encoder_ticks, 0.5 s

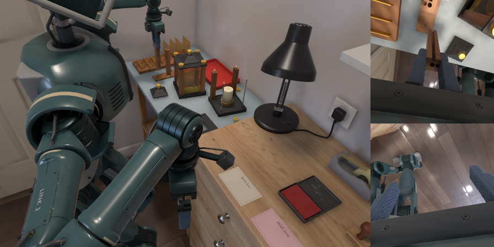R joints 105 92 -80 135 -73 108 -134, 269 -349 1076, 0 -1 -100, 0 -100 1, 110. L joints 85 111 -85 106 92 -89 17, 257 569 981, 1 0 -100, 37 -93 0, 19. Torso joints 408. Base. Camera 236 -692 1597, 9 74 -67, 99 -13 0
3239,3092,1135,3587,1222,3272,523,110,3011,3311,1076,3258,3092,1040,2246,19,408,0,0,2048

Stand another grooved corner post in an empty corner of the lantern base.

3239,3092,1135,3587,1223,3273,523,110,3028,3249,1122,3468,3116,990,2657,9,408,0,0,2048
